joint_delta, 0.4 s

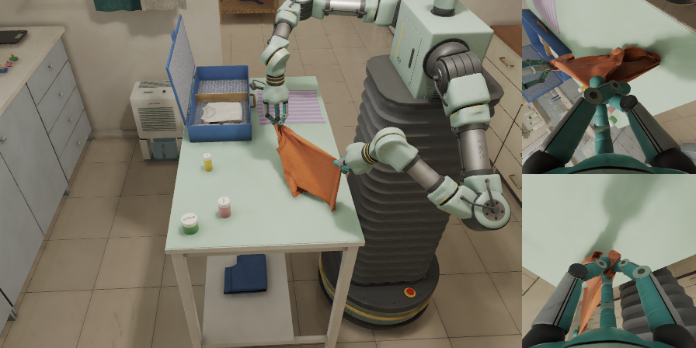R joints 94 15 -108 90 -108 84 23, 504 -25 1023, -2 4 -100, -91 -42 0, 0, tips 0 -4 147, 2 9 146, -11 2 149. L joints -12 51 7 144 -136 88 161, 330 227 1021, 38 -56 -74, -69 37 -63, 29, tips 0 -15 137, -2 23 136, 29 1 126. Torso joints 497. Base. Camera 616 1196 1855, -4 -75 -66, -100 5 -1

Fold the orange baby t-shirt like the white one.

R502501500501499501500549t500531476i469474465m542480460 L492504496494503484499471t500527506i507478504m465490516 T499 B500500500
